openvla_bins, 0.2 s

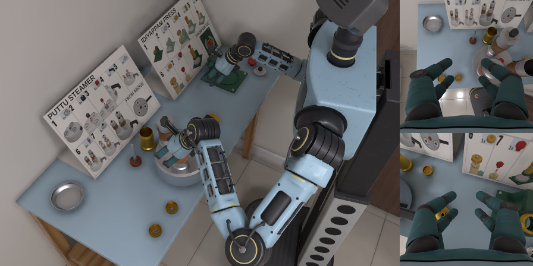R 39 -220 1574, -56 41 72, 23 -76 61, 33, tips 19 -25 131, 19 25 131, -19 24 131, -19 -24 131. L -96 54 1211, -47 26 84, 55 -66 51, 49, tips 19 33 131, 19 -32 131, -19 -32 131, -19 32 131. Base. Camera 2022, 0 -62 -79

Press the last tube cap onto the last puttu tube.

155 111 145 128 144 148 75 128 128 128 128 128 128 128 128 128 128 128 128 120 162 124 128 120 115 116 128 128 128 128 128 128 128 128 128 128 128 128 128 128 128
